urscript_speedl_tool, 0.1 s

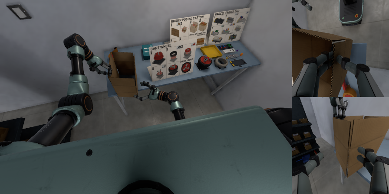R -46 608 345, -88 26 40, 41 0 91, 85, tips 0 -52 145, 12 51 147, -12 50 147. L -259 553 439, 39 92 -7, -92 37 -14, 0, tips 0 -2 141, 12 -16 145, -12 -16 146. Base. Camera 814, 0 90 43, 100 0 0

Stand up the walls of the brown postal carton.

speedl(in_tool([0.000, 0.000, 0.000, 0.00, 0.00, 0.00]), a=5) # right
rq_move(83) # right
set_thumb([0.000, 0.000, 0.000]) # right
set_index([0.000, 0.000, 0.000]) # right
set_middle([0.000, 0.000, 0.000]) # right
speedl(in_tool([0.000, 0.000, 0.000, 0.00, 0.00, 0.00]), a=5) # left
rq_move(255) # left
set_thumb([0.000, 0.000, 0.000]) # left
set_index([0.000, 0.000, 0.000]) # left
set_middle([0.000, 0.000, 0.000]) # left
set_base([-0.005, 0.286, -0.36])
